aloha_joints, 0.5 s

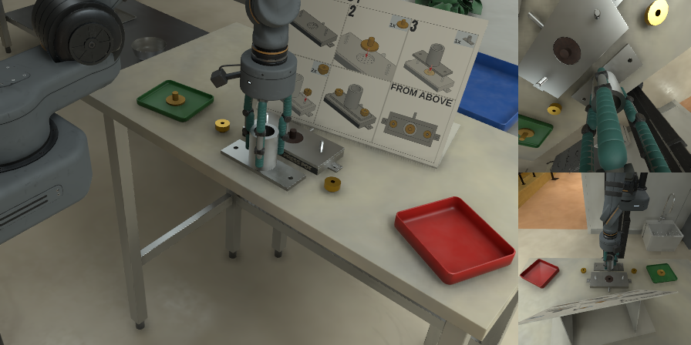R joints -6 24 42 120 -6 22 -23, 524 -82 39, -1 0 -100, 0 -100 0, 54. Torso joints 867. Base. Camera -226 -688 722, 61 50 -61, 66 -75 4
[-0.106, 0.416, 0.730, 2.088, -0.101, 0.384, -0.398, 0.42, 0.867, 0.000, 0.000, 0.000]

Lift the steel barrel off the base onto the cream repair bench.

[-0.104, 0.414, 0.738, 2.086, -0.097, 0.376, -0.408, 0.55, 0.867, 0.000, 0.000, 0.000]
